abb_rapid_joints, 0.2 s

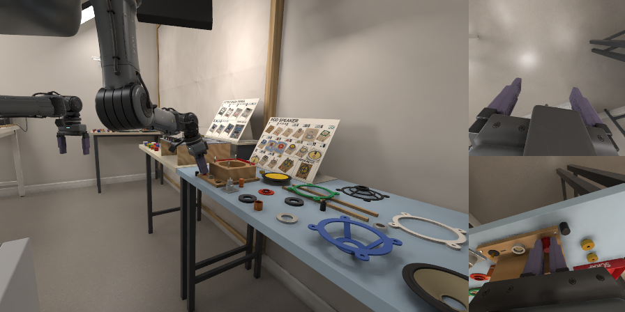R joints -16 8 3 104 37 -75 24, 355 -415 834, 17 -30 -94, 87 49 0, 15. L joints 0 1 -11 99 4 -99 7, 429 179 874, 0 0 -100, 0 -100 0, 94. Torso joints 554. Camera -510 -545 1055, 98 0 -18, 1 -100 4
T_ROB_R: MoveAbsJ [-16.5,8.0,3.0,104.0,36.7,-74.8,24.2], vmax, fine, tool0;
T_ROB_R: g_MoveTo 14.8;
T_ROB_L: MoveAbsJ [0.3,0.6,-11.0,98.7,4.0,-98.8,7.1], vmax, fine, tool0;
T_ROB_L: g_MoveTo 94.0;
Set_torso [554.2];

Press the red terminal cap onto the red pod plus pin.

T_ROB_R: MoveAbsJ [-16.7,6.9,3.9,103.2,35.6,-73.8,23.9], vmax, fine, tool0;
T_ROB_R: g_MoveTo 0.0;
T_ROB_L: MoveAbsJ [0.1,0.6,-11.0,98.9,4.0,-98.9,7.0], vmax, fine, tool0;
